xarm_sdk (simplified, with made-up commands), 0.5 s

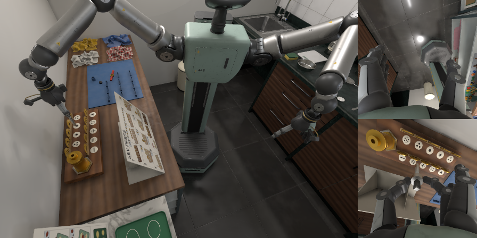R 380 -692 1072, 0 1 -100, -71 -71 0, 23, tips 0 -22 145, 23 82 144, 0 18 146, -23 79 145. L 434 372 1015, 0 0 -100, 0 -100 0, 126, tips 0 76 145, 23 -74 147, 0 -74 147, -23 -74 147. Base. Camera 890 -183 1706, -61 2 -79, -2 100 4
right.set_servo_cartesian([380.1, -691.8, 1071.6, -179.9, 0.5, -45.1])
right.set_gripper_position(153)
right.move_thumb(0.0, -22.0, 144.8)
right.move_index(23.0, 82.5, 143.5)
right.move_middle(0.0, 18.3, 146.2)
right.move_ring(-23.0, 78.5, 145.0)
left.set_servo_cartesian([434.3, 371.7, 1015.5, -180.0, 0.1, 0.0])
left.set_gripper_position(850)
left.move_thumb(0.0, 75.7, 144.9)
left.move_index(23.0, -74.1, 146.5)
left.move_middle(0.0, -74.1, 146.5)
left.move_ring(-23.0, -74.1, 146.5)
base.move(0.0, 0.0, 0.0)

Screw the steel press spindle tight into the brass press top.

right.set_servo_cartesian([492.4, -663.7, 1071.3, -179.8, 0.3, -31.1])
right.set_gripper_position(54)
right.move_thumb(0.0, -13.1, 142.0)
right.move_index(23.0, 82.9, 143.3)
right.move_middle(0.0, 4.5, 141.4)
right.move_ring(-23.0, 78.7, 144.9)
left.set_servo_cartesian([434.8, 371.9, 1014.9, -179.9, 0.1, 0.0])
